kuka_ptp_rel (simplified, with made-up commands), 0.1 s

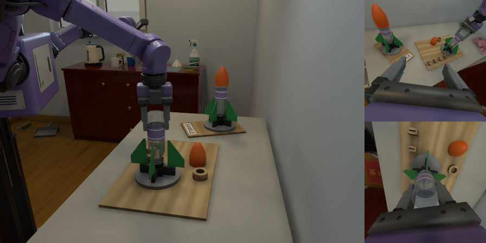R joints 153 35 9 101 -22 -70 128, 501 -343 183, 0 0 -100, 100 -5 0, 51. L joints 125 59 68 118 103 43 -10, 516 82 310, 41 -68 -61, -81 -58 10, 94. Torso joints 743. Base. Camera 437 -1103 486, 17 92 -36, 98 -18 0

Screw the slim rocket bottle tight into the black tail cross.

R: GRIP(61.5)
